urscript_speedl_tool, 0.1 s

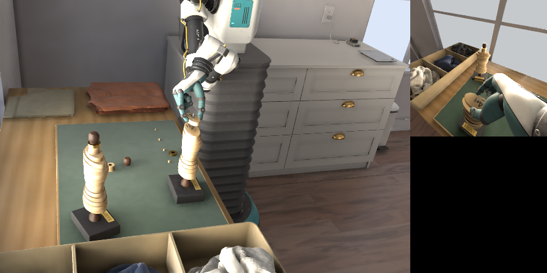R 22 541 1118, 25 86 -43, -87 1 -49, 18, tips 15 23 124, 17 67 126, 6 45 63, -10 43 56, -22 42 51. Base. Camera 822, 5 47 88, 99 -11 0

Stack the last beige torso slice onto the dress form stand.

speedl(in_tool([-0.029, 0.002, 0.048, 0.00, 0.00, 0.00]), a=5)
rq_move(248)
set_thumb([0.000, 0.000, 0.000])
set_index([0.000, 0.000, 0.000])
set_middle([0.000, 0.000, 0.000])
set_ring([0.000, 0.000, 0.000])
set_little([0.000, 0.000, 0.000])
set_base([0.000, 0.000, 0.00])
